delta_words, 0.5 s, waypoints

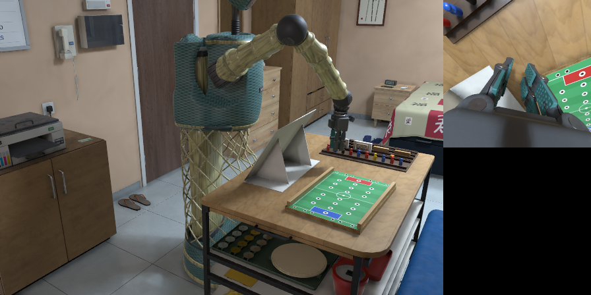R 544 639 1763, -1 100 0, 15 0 -99, 26. Base. Camera 749, 0 34 94, 100 1 0

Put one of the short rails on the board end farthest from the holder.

R right 79 up 10 away 183 cw 28 B500500500
